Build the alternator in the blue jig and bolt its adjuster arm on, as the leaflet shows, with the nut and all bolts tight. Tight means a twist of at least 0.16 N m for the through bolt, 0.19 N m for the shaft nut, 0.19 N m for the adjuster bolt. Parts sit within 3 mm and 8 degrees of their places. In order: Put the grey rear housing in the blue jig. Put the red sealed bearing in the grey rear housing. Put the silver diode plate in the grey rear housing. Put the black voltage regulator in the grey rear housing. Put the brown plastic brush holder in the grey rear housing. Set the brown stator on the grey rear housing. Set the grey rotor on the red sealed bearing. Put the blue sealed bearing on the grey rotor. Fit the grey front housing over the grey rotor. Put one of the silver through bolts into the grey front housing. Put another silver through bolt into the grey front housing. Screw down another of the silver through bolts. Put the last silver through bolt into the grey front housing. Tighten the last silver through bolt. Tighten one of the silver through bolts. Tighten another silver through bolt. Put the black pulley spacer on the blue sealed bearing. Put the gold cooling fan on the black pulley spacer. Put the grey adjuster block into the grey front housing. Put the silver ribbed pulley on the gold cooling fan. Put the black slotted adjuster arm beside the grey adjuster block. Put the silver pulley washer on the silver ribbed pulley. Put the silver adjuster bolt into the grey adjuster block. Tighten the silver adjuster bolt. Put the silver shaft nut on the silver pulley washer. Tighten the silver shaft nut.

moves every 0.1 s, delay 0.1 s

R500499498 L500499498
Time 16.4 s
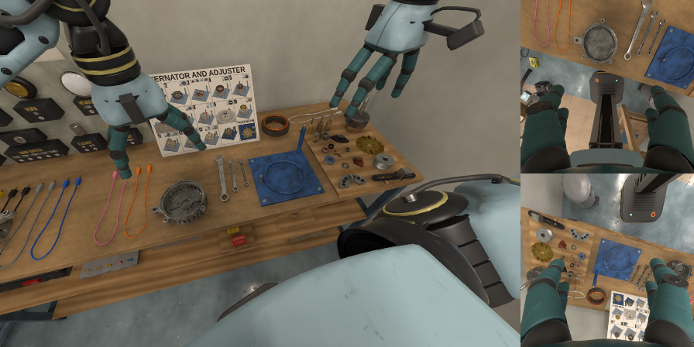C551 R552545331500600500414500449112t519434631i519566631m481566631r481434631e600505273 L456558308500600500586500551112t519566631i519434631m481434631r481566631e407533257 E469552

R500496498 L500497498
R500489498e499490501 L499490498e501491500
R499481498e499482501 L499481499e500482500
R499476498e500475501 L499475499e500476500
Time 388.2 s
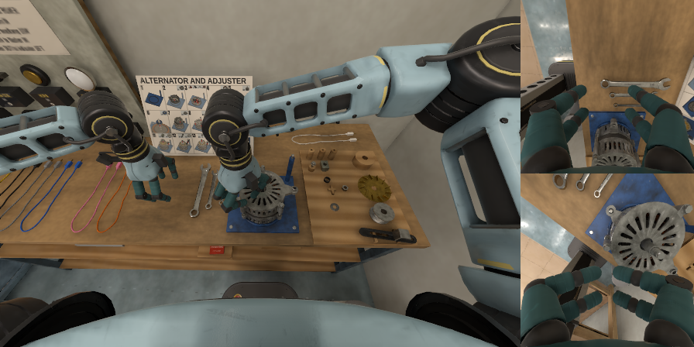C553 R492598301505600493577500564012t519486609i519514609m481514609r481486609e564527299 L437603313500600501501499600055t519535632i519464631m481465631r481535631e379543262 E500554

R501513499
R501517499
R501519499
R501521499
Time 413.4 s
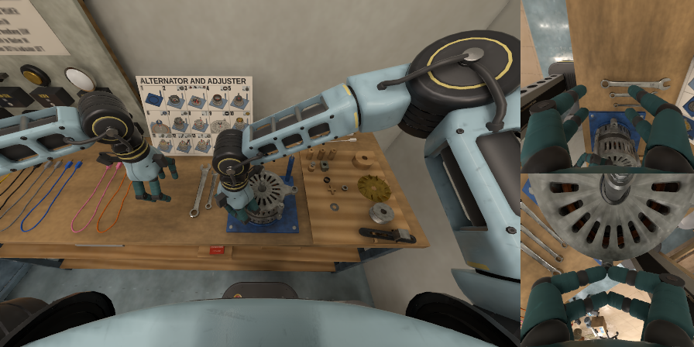C553 R485616302493600495568501427000t519492609i519508608m481506607r481495608e558529300 L437603313500600501501499600055t519535632i519464631m481465631r481535631e379543262 E500554

R497501509500568501500t500508494i500489492m500492493r500509493
R499501510500568501500
R501501510500568501500i500488491m500491492r500510492e488482491
R504501510500568501500
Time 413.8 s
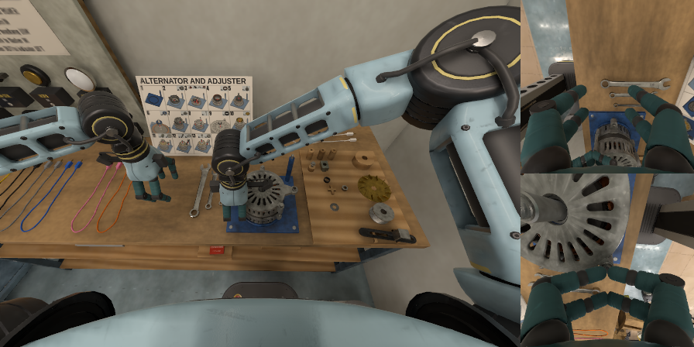C553 R483616305492600501499501400000t519492608i519508608m481505607r481495607e555524298 L437603313500600501501499600055t519535632i519464631m481465631r481535631e379543262 E500554

R506501509500567501500t500509493i500487490m500490491r500511491
R507501507500560501500
R507501504500549501500t500510492i500486489m500489490r500512490
R505501502501532500500
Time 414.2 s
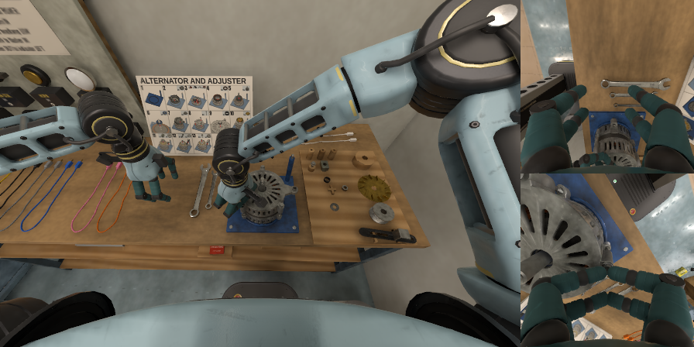C553 R485616308494600506431500427000t519492608i519508608m481505607r481495607e551518295 L437603313500600501501499600055t519535632i519464631m481465631r481535631e379543262 E500554

Ri500485488m500488490r500512489
Rt500511491i500484487m500487489r500513488
hold
Ri500483486m500486488
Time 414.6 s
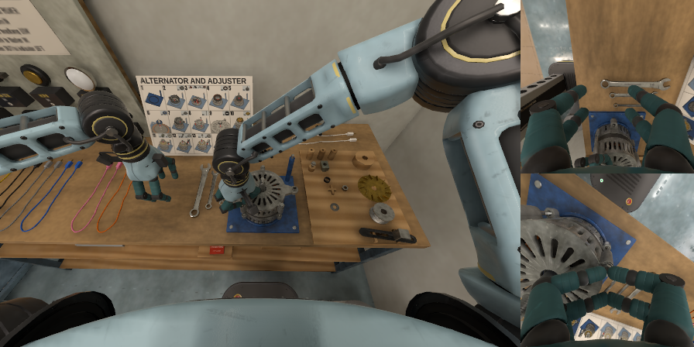C553 R486616309496600508414500449000t519492608i519508608m481505607r481495607e549515293 L437603313500600501501499600055t519535632i519464631m481465631r481535631e379543262 E500554

Rt500512490i500483485m500486487r500514487
Rt500506495i500491493m500492494r500508494
Rt500501500i500501500m500501500r500501500
Rt500498500i500502500m500502500r500498500
Rt500495500i500505500m500504499r500496499
Rm500503499r500496499
hold
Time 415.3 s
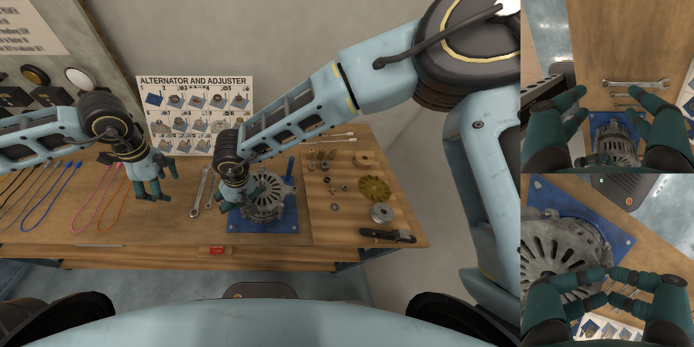C553 R486616309496600508414501449005t519489608i519511608m481508607r481493607e549515293 L437603313500600501501499600055t519535632i519464631m481465631r481535631e379543262 E500554

Rm500503501r500496501
Rm500503501r500496501
R500499499500496501500t500500501i500500501m500503502
R499498498500490500500
R498498497500476500500i500500501r500499501
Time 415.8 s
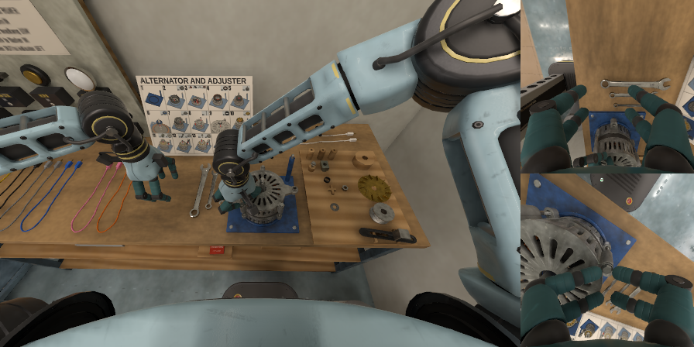C553 R486616309495600508415500447010t519487609i519513609m481512608r481488608e549515293 L437603313500600501501499600055t519535632i519464631m481465631r481535631e379543262 E500554

R496498495500459500500r500499501
R495499492500444500500m500501500
R495500490500434500500
R497500488500429500500
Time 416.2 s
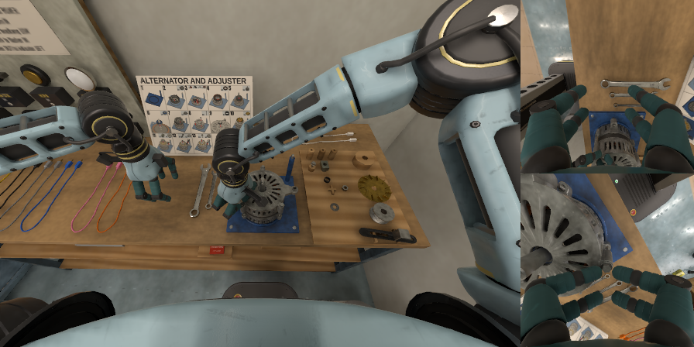C553 R484616307493600505448500414010t519487609i519513609m481513609r481487609e552519295 L437603313500600501501499600055t519535632i519464631m481465631r481535631e379543262 E500554

R499500487500426500500
R502499486500426500500
R504500487500425500500
R507500488500425500500
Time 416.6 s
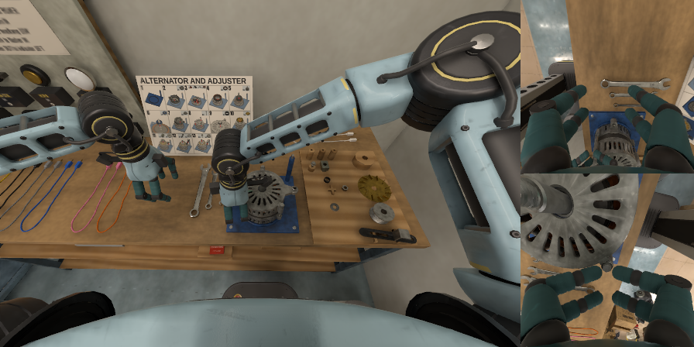C553 R484616303492600497539500408010t519487609i519513609m481514609r481487609e557527300 L437603313500600501501499600055t519535632i519464631m481465631r481535631e379543262 E500554

R509500489500425500500
R511499491500425500500e507513504
R513500494500425500500e505510503
R513500497500427500500
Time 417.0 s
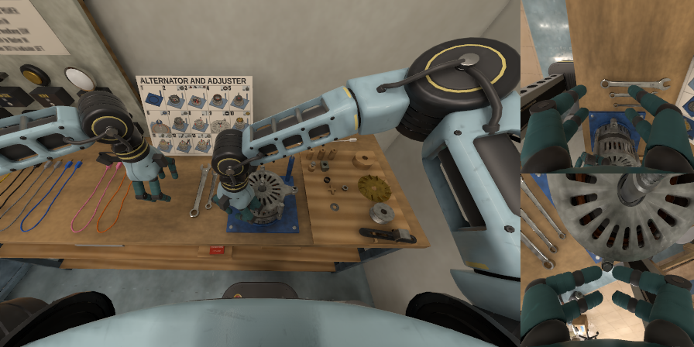C553 R486616300497600492591500459010t519487609i519513609m481514609r481487609e559531301 L437603313500600501501499600055t519535632i519464631m481465631r481535631e379543262 E500554

R513500500500430500500
R511500501500440500500
R508501501500454500500
R505501501500470500500
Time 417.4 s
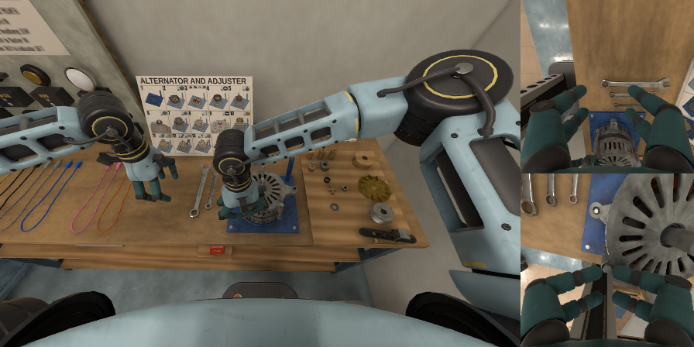C553 R490616300503600492594500533010t519487609i519513609m481514609r481487609e560534302 L437603313500600501501499600055t519535632i519464631m481465631r481535631e379543262 E500554

hold
hold
hold
hold
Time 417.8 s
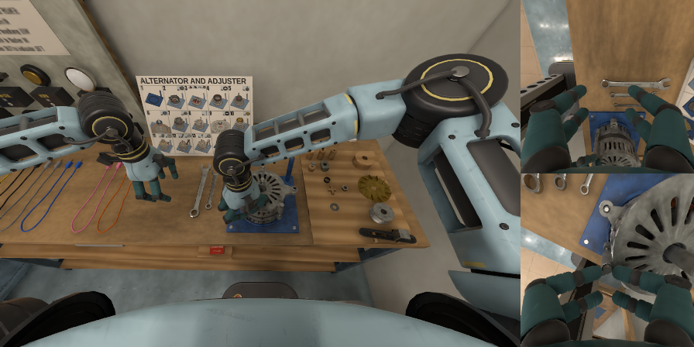C553 R491616300504600493586500550010t519487609i519513609m481514609r481487609e561535302 L437603313500600501501499600055t519535632i519464631m481465631r481535631e379543262 E500554

hold
R502500499500499500500t500505500i500495500m500495500r500505500
R502500499500498500500
Rt500505500i500495500r500505500
Rt500500499i500500499m500495500r500505500
Ri500500499m500495500r500505500
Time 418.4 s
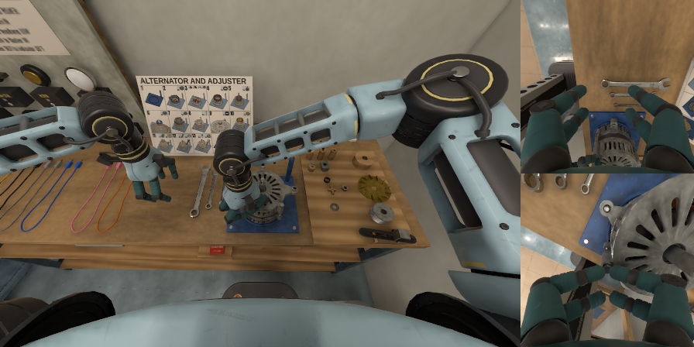C553 R491616301504600493586500552003t519490610i519510610m481510609r481491609e561535302 L437603313500600501501499600055t519535632i519464631m481465631r481535631e379543262 E500554

R501500499t500501499i500499499m500497500r500502500
Rt500504498i500495497m500498497r500503497
Rm500498497
hold
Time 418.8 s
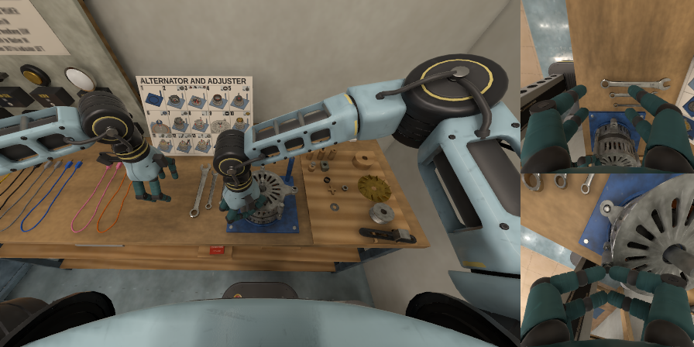C553 R491616301504600493585500552001t519492608i519509608m481507609r481494609e561535302 L437603313500600501501499600055t519535632i519464631m481465631r481535631e379543262 E500554

R501500499500502500500
R500500498500512500500t500503499i500495498m500497498r500503498
R498500497500526500500m500496497r500504497
R495501496500542500500
R492501496500555500500t500504497i500494496m500495496r500505496e496493498
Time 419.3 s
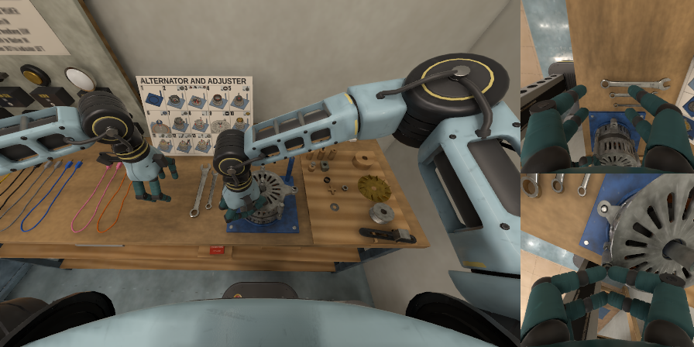C553 R491616300504600492591500542001t519492609i519508608m481507608r481494608e561535302 L437603313500600501501499600055t519535632i519464631m481465631r481535631e379543262 E500554

R491501497500563500500
R490501499500566500500t500505497i500492495m500494496r500506496
R490501501500567501500
R491501503500568501500t500506496i500491494m500493495r500507495
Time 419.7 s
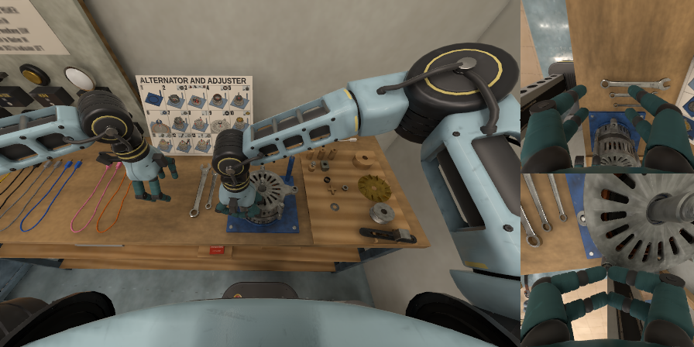C554 R487616300498600492597500478000t519492608i519508608m481506607r481495607e559532301 L437602313500600500501500600055t519535632i519464631m481465631r481535631e379543262 E500554

R492501505500568501500
R493501507499568501500e491485495
R495501508500568501500t500507495i500490493m500492494r500508494e490484494
R497501509500568500500e489484494
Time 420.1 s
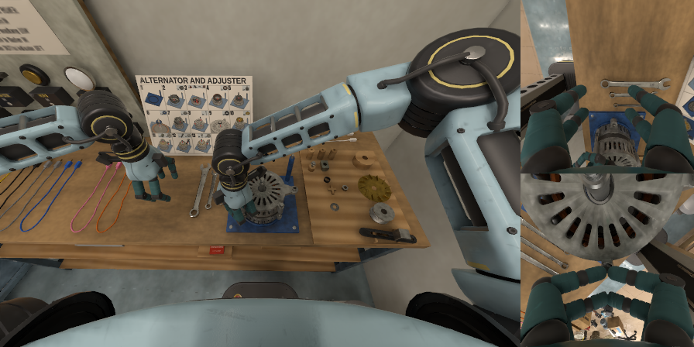C553 R484616302493600496555500416000t519492609i519508608m481506607r481495607e557528300 L437602313500600501501499600055t519535632i519464631m481465631r481535631e379543262 E500554

R499501510500568500500t500508495i500489492m500491493r500509493e489485493
R501501510500568501500e488484492
R504501509500568501500t500509494i500488491m500490492r500510492
R506501508500566501500t500509493i500487490r500510491
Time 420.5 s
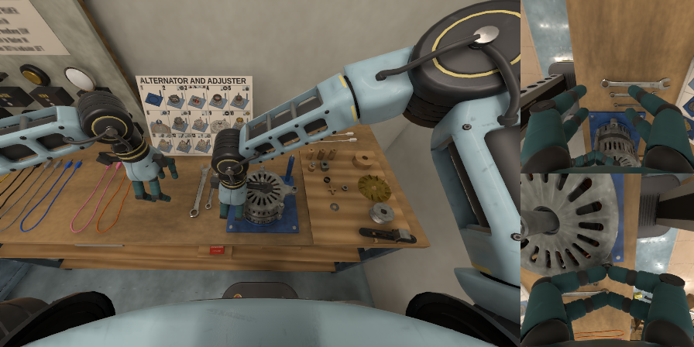C553 R484616306492600502481500402000t519492609i519508608m481506607r481495607e554523298 L437603313500600500501500600055t519535632i519464631m481465631r481535631e379543262 E500554

R507501506500559501500m500489491r500511491
R507501504501549500500t500510492i500486489r500511490
R505501502501532500500m500488490r500512490
Ri500485488m500488489r500512489
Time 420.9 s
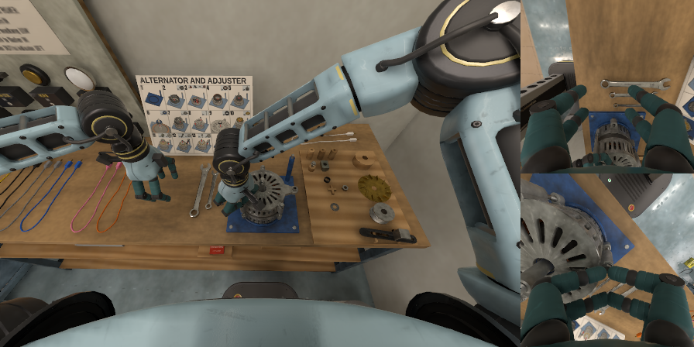C553 R485616308494600507423500436000t519492608i519508608m481505607r481495607e551517295 L437603313500600500501500600055t519535632i519464631m481465631r481535631e379543262 E500554

hold
Rt500511491i500484486m500487488r500513488
R501501499500501500500
Rt500512490i500483485m500486487r500514487
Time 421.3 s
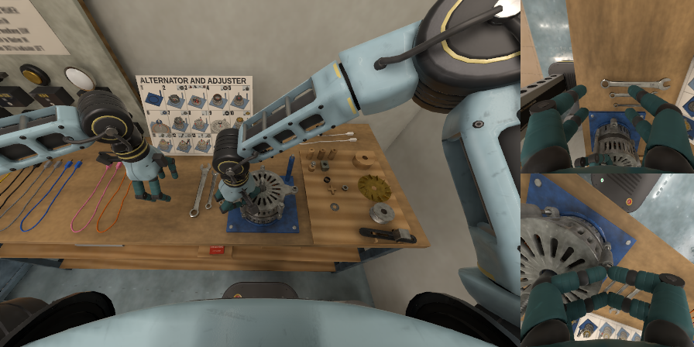C553 R486616309495600508415500447000t519492608i519508608m481505607r481495607e550516294 L437602313500600501501499600055t519535632i519464631m481465631r481535631e379543262 E500554

hold
Rt500507495i500490493m500492494r500508494
Rt500499500i500500499m500501500r500499500
Rt500498500i500502500m500502500r500498500
Rt500495500i500505500m500504500r500496500
Rm500504499r500496499
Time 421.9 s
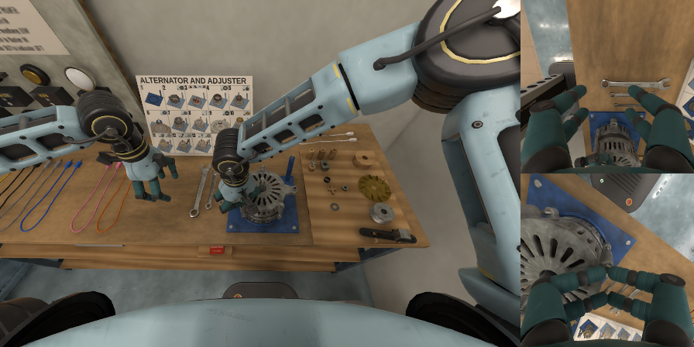C553 R486616309496600508415500448003t519490608i519510608m481508607r481493608e549516294 L437602313500600501501499600055t519535632i519464631m481465631r481535631e379543262 E500554

hold
Rm500503500r500496500
Rm500503501r500497501
R500499498500496500500i500500501m500503502r500497502
R499498498500489500500
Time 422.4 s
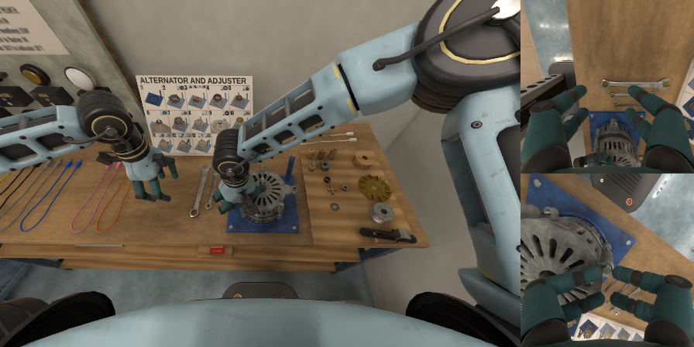C553 R486616309496600508415500448010t519487609i519513608m481512607r481488607e549516294 L437602313500600501501499600055t519535632i519464631m481465631r481535631e379543262 E500554

R498498496500476500500
R496499495500459500500
R495499492500444500500
R495499490500434501500t500500501
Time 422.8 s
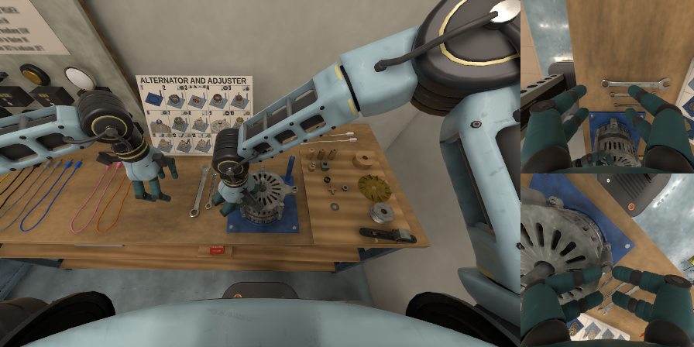C553 R485616308494600506429500429010t519487609i519513609m481513609r481487609e551518295 L437602313500600501501499600055t519535632i519464631m481465631r481535631e379543262 E500554

R497499488500429501500
R499500487500427500500
R502500486501425500500
R504500487500425500500
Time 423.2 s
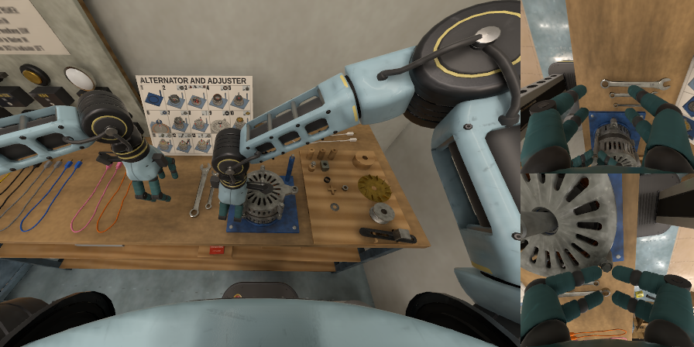C553 R483616305492600500499500400010t519487609i519513609m481513609r481487609e555524298 L437602313500600501501499600055t519535632i519464631m481465631r481535631e379543262 E500554

R507499488500425500500
R510500490500425500500e507514505
R512500492500425500500e507512504
R513500494500425500500e506511503
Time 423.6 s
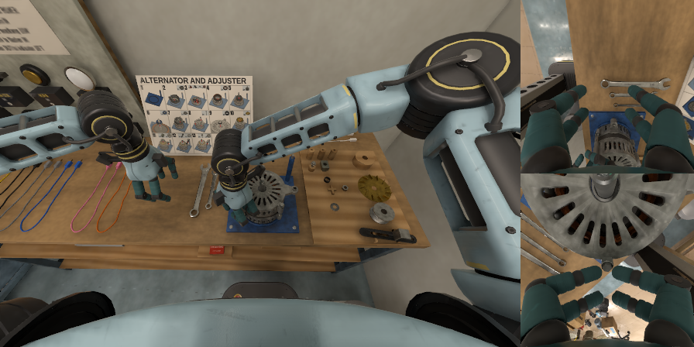C553 R485616301495600494575500434010t519487609i519513609m481513609r481487609e558530301 L437603313500600501501499600055t519535632i519464631m481465631r481535631e379543262 E500554

R513500496500427500500e505511503
R512500499500430500500e504509502
R510500501500440500500
R508501502500454500500
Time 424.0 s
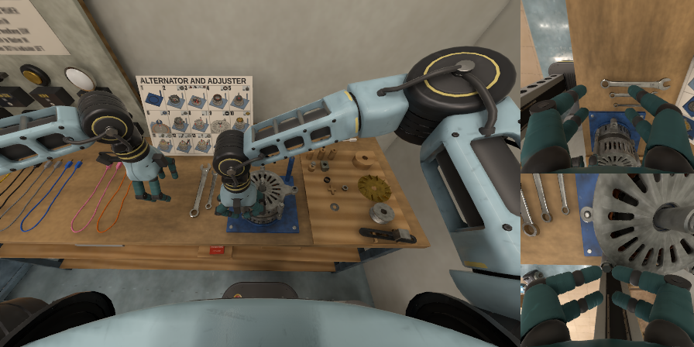C553 R489616300501600492599500511010t519487609i519513609m481513609r481487609e560534302 L437603313500600501501499600055t519535632i519464631m481465631r481535631e379543262 E500554

R505500501500470500500
R503500500
hold
R501500499500498500500
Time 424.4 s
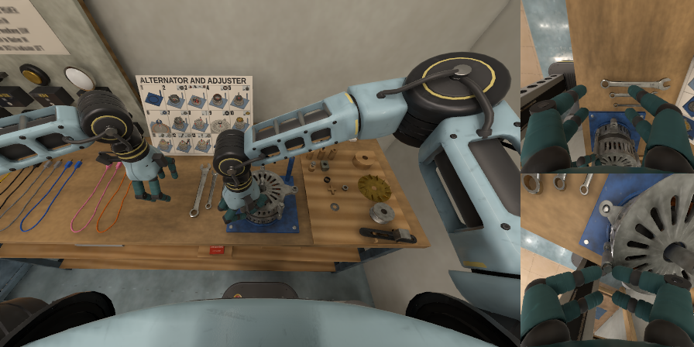C553 R491616300504600493586500551010t519487609i519513609m481513609r481487609e561535302 L437602313500600501501499600055t519535632i519464631m481465631r481535631e379543262 E500554

hold
hold
R501500499500505500500t500505500i500495500m500495501r500505501
R501500499500509500500r500505501
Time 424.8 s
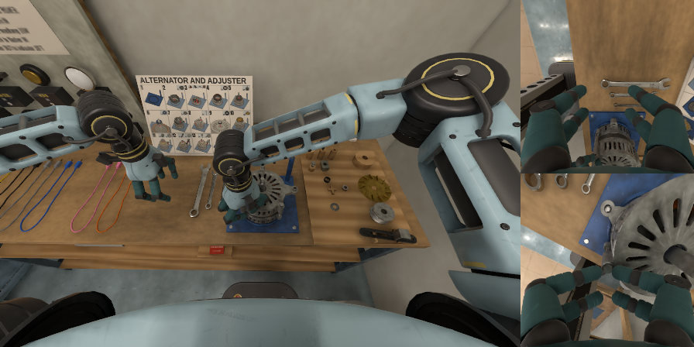C553 R491616300504600493585500552010t519487609i519513609m481513609r481487609e561535302 L437602313500600501501499600055t519535632i519464631m481465631r481535631e379543262 E500554

Rt500505500i500495500m500495500r500505500
Rt500500499i500501500m500495500r500506500
R501500499500502500500t500501499i500499499m500499499r500501499
Rt500504497i500495496m500497497r500504497
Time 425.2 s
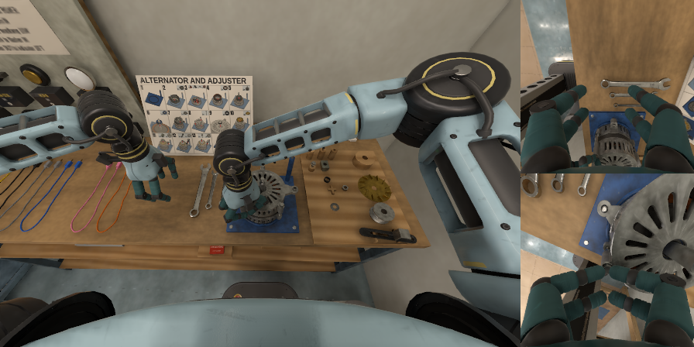C553 R491616300504600493589500546004t519490610i519510610m481508609r481492609e561535302 L437602313500600501501499600055t519535632i519464631m481465631r481535631e379543262 E500554

Rm500497497
hold
hold
R501500499500502500500i500496498m500497498r500503498
R499500498500512500500t500503498i500495497m500496497r500503497
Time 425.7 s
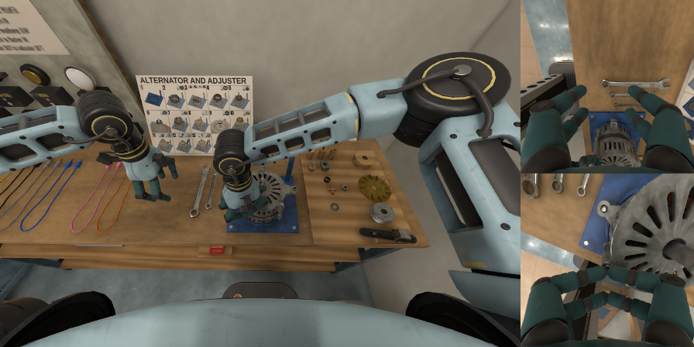C553 R491616300504600493589500545001t519491608i519509608m481507608r481494608e561535302 L437602313500600501501499600055t519535632i519464631m481465631r481535631e379543262 E500554

R497501497500525500500
R495501497500542500500t500504498i500494497m500495497r500505497
R492501497500555500500t500505497i500493496r500505496
R491501499500563500500m500494496r500506496
